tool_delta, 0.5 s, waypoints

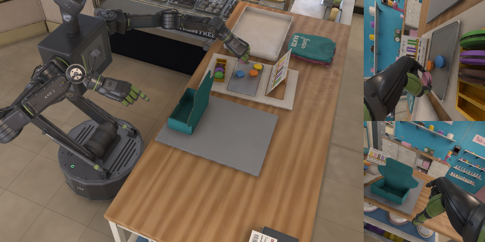R -167 885 896, 44 88 19, 86 -35 -36, 72, tips 15 -12 123, 15 106 124, 6 43 74, -10 40 66, -21 39 60. L 309 1043 1332, 48 84 27, -59 7 80, 23, tips 15 -20 124, 15 -73 126, 6 -43 68, -9 -41 61, -21 -40 55. Base. Camera 1114, 1 75 67, 100 -1 0

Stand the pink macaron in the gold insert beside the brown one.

R501500500500500500499t500500500i500500500m500500500r500500500l500500500 L507522471501551468486t500495499i501505499m500500501r500501500l500500500 B500500500
